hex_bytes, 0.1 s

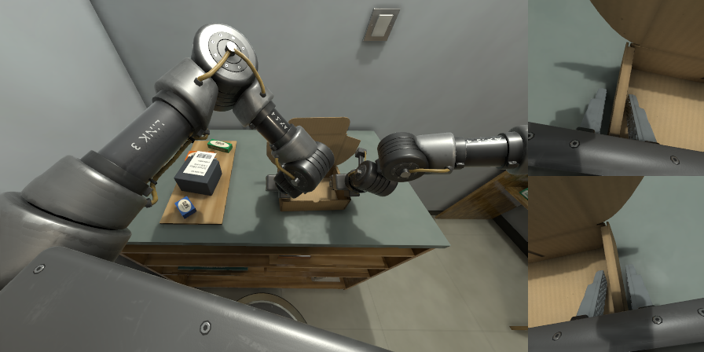R 265 500 395, -2 82 57, 100 0 5, 27. L 54 506 387, -8 84 53, 100 8 3, 27. Base. Head 14 49. Camera 531, 0 76 65, 100 0 0

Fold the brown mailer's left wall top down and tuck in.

800800800800800800C0E8098007F47F18077F5C04800800800800800
